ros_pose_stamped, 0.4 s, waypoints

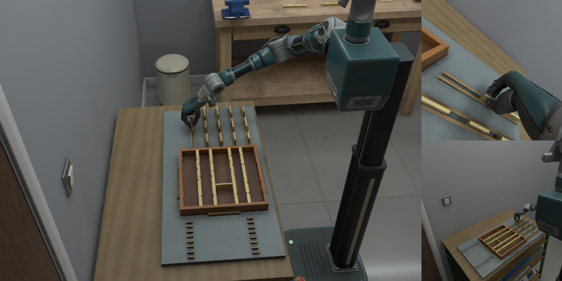R 588 -319 875, 1 1 -100, 100 0 1, 1, tips 15 39 124, 24 54 125, 6 55 125, -10 40 62, -21 40 56. Base. Camera 574 1251 2147, -3 -75 -66, -100 6 -2
pose: {position: {x: 0.5882, y: -0.3191, z: 0.8751}, orientation: {x: 0.706, y: 0.708, z: 0.004, w: 0.000}}
gripper: {position: 0.0011}
thumb: {thumb_x: 0.0152, thumb_y: 0.0388, thumb_z: 0.1240}
index: {index_x: 0.0238, index_y: 0.0543, index_z: 0.1253}
middle: {middle_x: 0.0059, middle_y: 0.0553, middle_z: 0.1248}
ring: {ring_x: -0.0100, ring_y: 0.0398, ring_z: 0.0622}
little: {little_x: -0.0214, little_y: 0.0398, little_z: 0.0564}
base: {forward: 0.0000, left: 0.0000, turn_left: 0.000}

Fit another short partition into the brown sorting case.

pose: {position: {x: 0.5678, y: -0.2681, z: 0.9265}, orientation: {x: 0.643, y: 0.766, z: -0.010, w: -0.005}}
gripper: {position: 0.0000}
thumb: {thumb_x: 0.0173, thumb_y: 0.0548, thumb_z: 0.1179}
index: {index_x: 0.0218, index_y: 0.0456, index_z: 0.1218}
middle: {middle_x: 0.0058, middle_y: 0.0474, middle_z: 0.1218}
ring: {ring_x: -0.0099, ring_y: 0.0409, ring_z: 0.0582}
little: {little_x: -0.0211, little_y: 0.0403, little_z: 0.0534}
base: {forward: 0.0000, left: -0.0002, turn_left: 0.000}
